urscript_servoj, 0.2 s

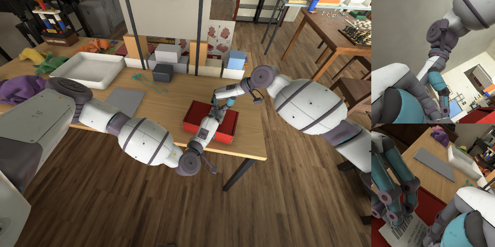R joints 78 39 -60 96 85 -63 -36, 710 -51 97, 4 5 -100, 16 98 6, 0, tips 21 52 151, 31 63 154, 6 61 153. L joints 92 33 -120 121 -48 -89 113, 626 -36 106, 83 -23 -51, -49 14 -86, 0, tips 22 -50 153, 30 -67 154, 6 -67 155. Torso joints 476. Base. Camera 189 14 630, 60 12 -79, 20 -98 0
servoj([1.3563, 0.6784, -1.0500, 1.6830, 1.4832, -1.1038, -0.6350]) # right
rq_move(255) # right
set_thumb([0.021, 0.052, 0.151]) # right
set_index([0.031, 0.063, 0.154]) # right
set_middle([0.006, 0.061, 0.153]) # right
servoj([1.6056, 0.5771, -2.0956, 2.1127, -0.8291, -1.5526, 1.9725]) # left
rq_move(255) # left
set_thumb([0.022, -0.050, 0.153]) # left
set_index([0.030, -0.067, 0.154]) # left
set_middle([0.006, -0.067, 0.155]) # left
set_torso([0.476])
set_base([0.000, 0.000, 0.0000])

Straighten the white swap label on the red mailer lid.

servoj([1.3467, 0.6746, -1.0513, 1.6737, 1.4839, -1.0926, -0.6464]) # right
set_thumb([0.024, 0.068, 0.145]) # right
set_index([0.030, 0.051, 0.149]) # right
set_middle([0.006, 0.058, 0.151]) # right
servoj([1.6085, 0.5810, -2.0942, 2.1128, -0.8278, -1.5481, 1.9752]) # left
set_thumb([0.023, -0.054, 0.152]) # left
set_index([0.030, -0.064, 0.153]) # left
set_middle([0.006, -0.065, 0.153]) # left
set_base([0.000, 0.000, 0.0002])
